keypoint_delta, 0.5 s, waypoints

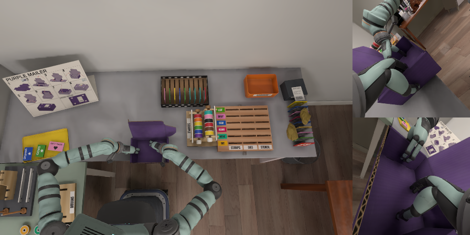R -128 1392 201, -1 100 0, -83 -1 56, 64, tips 13 0 105, 18 78 105, 4 74 105. L -265 1377 176, 8 100 0, -100 8 -3, 19, tips 13 -25 103, 18 -57 105, 4 -58 105. Base. Camera 2206, -1 96 27, 100 1 0

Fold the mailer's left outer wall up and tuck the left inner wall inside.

R500507501496499501504500496t500502500i500500500m500504501 L479505501555496501516493500t501482495i499517495m500511496 B500500500
